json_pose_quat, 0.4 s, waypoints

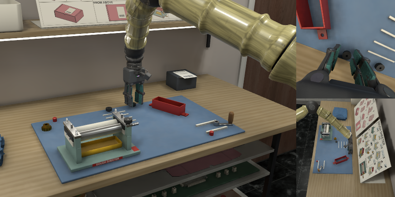R 319 -1048 37, 0 0 -100, 95 33 0, 40. Base. Camera 653 220 562, -28 -89 -37, -96 29 3
{"arm": {"position": [0.319, -1.048, 0.037], "rotation": [0.000, -0.580, -0.814, 0.001], "gripper": 0.040}, "base": [0.000, 0.000, 0.000]}

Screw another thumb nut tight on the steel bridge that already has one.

{"arm": {"position": [0.320, -1.049, 0.034]}}
